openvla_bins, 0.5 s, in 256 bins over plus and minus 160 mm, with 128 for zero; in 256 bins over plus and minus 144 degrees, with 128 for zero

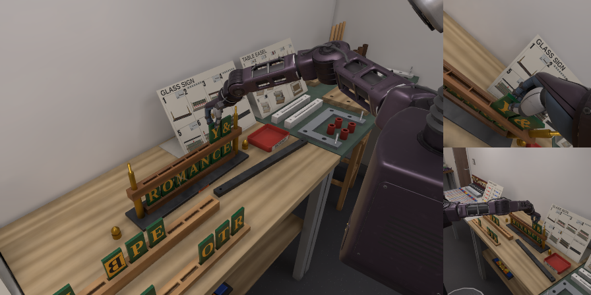R -25 -77 1040, 2 82 58, -73 -39 57, 4, tips 13 31 105, 21 48 106, 6 48 105, -8 33 50, -17 33 45. Base. Camera 729, -1 -82 -58

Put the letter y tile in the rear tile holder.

127 116 117 128 128 128 0 128 128 128 128 128 128 128 128 128 127 129 126 128 130 127 128 128 128
